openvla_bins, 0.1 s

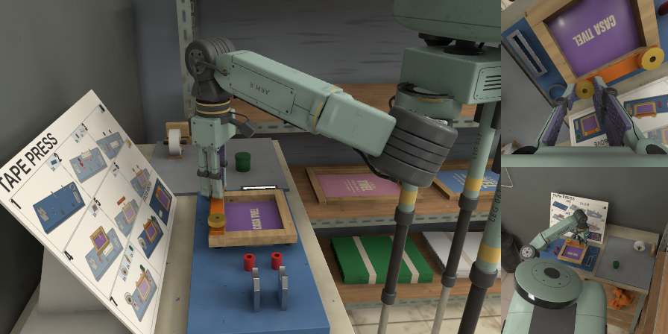R -68 34 807, 0 91 42, -38 39 -84, 30. Base. Camera 1311, 0 -91 -42

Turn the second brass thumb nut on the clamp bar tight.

128 128 128 128 128 128 95 128 128 128
